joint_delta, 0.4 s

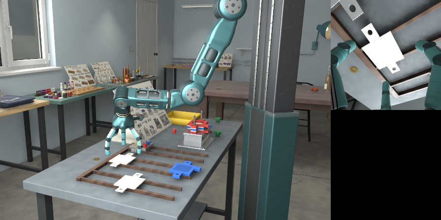R joints 9 16 78 -40 -90 -96, 461 -134 867, 0 0 -100, 8 100 0, 127, tips 0 -72 153, 62 36 153, -62 36 153. Torso joints 799. Base. Camera 555 1123 1316, -21 -95 -22, -98 21 1

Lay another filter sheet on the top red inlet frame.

R500513386496578566474t500513500i487492500m512493500 B500500500
